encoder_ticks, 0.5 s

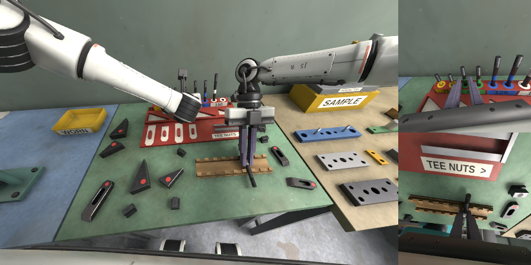R joints 108 21 -120 83 -45 95 -136, 368 -133 24, -57 -7 -82, 13 -99 0, 11. L joints 114 9 -131 100 -133 76 -54, 635 125 63, 83 29 -47, 33 -94 0, 21. Torso joints 275. Base. Head 3 48. Camera 149 4 393, 67 3 -74, 5 -100 0
3277,2285,686,2997,1541,3129,500,11,3343,2155,558,3188,533,2915,1429,21,275,0,0,2048,2081,2593

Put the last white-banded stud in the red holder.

3279,2285,688,2997,1543,3132,501,0,3342,2151,665,3159,814,3103,1497,53,275,0,0,2048,2080,2593
